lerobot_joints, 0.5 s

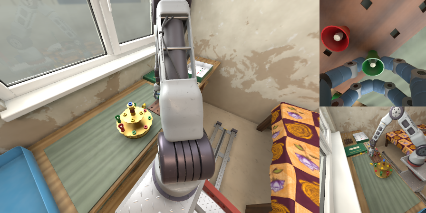R joints 47 42 111 2 16 -94, 665 -418 60, 15 -14 -98, 71 71 0, 18, tips 18 -16 145, 18 18 146, -18 4 141, -18 -5 141. Torso joints 430. Base. Head -53 45. Camera 252 125 623, 43 -56 -71, -80 -60 0
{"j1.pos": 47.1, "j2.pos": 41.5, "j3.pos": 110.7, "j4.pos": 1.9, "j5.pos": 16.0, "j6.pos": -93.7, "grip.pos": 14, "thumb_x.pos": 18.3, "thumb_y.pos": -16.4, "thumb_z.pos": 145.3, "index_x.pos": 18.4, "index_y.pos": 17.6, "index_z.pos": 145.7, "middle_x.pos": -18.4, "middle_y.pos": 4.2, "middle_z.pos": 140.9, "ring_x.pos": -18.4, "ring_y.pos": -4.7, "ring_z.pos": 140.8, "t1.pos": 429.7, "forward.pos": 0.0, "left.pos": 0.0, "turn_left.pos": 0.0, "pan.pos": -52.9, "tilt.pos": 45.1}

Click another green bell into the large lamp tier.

{"j1.pos": 47.1, "j2.pos": 39.1, "j3.pos": 111.1, "j4.pos": 1.6, "j5.pos": 17.7, "j6.pos": -88.5, "grip.pos": 3, "thumb_x.pos": 18.3, "thumb_y.pos": 21.0, "thumb_z.pos": 120.8, "index_x.pos": 18.4, "index_y.pos": -35.5, "index_z.pos": 104.6, "middle_x.pos": -18.4, "middle_y.pos": -33.8, "middle_z.pos": 109.9, "ring_x.pos": -18.4, "ring_y.pos": 33.3, "ring_z.pos": 109.9, "t1.pos": 429.8, "forward.pos": 0.0, "left.pos": 0.2, "turn_left.pos": 0.0, "pan.pos": -52.9, "tilt.pos": 45.1}
